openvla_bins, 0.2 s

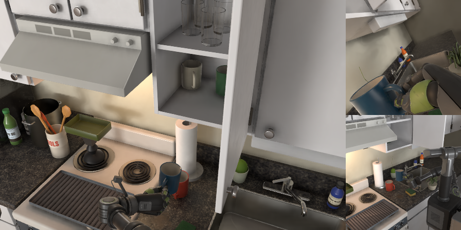R -33 264 1139, 36 -23 91, 93 20 -32, 0, tips 17 41 113, 26 57 111, 4 57 114, -12 53 111, -28 73 99. Camera 1069, -1 -84 -55

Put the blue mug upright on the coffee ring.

116 158 150 128 136 134 0 128 128 128 128 128 128 128 128 128 128 128 128 128 128 128
